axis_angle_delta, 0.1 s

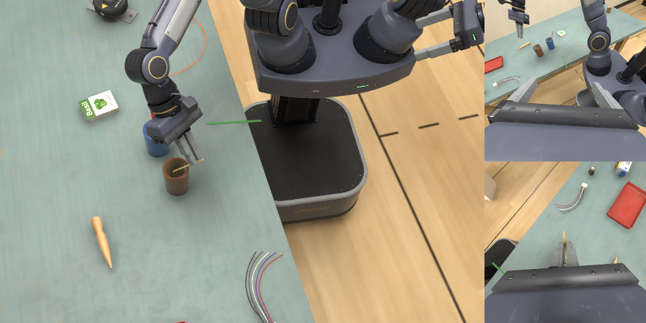R 472 -457 226, 49 32 -81, 67 -73 12, 5. L 333 60 371, -21 -78 -59, -90 39 -20, 110. Camera 1091 -502 1279, -49 12 -87, 17 98 4

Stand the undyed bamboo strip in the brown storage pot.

right position: -1.6 -1.2 0.2; rotation: 0.68 -0.34 -0.66 9.6; gripper: 0.0
left rotation: -0.27 -0.95 0.17 0.1
